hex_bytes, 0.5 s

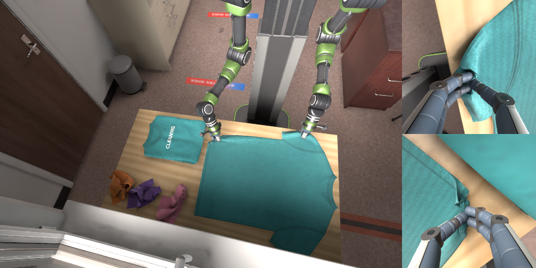R -57 1219 580, 0 100 0, -54 0 84, 0, tips 0 -10 145, 12 1 145, -12 2 147. L 441 1217 575, 0 100 0, -42 0 -91, 0, tips 0 7 145, 12 -2 146, -12 -3 146. Base. Camera 2022, -10 89 44, 99 11 0

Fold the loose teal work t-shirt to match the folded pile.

86C7A16E3800800800FFF80080080080080080080080080084294061381D800805FFF800800800800800800800800800800800800
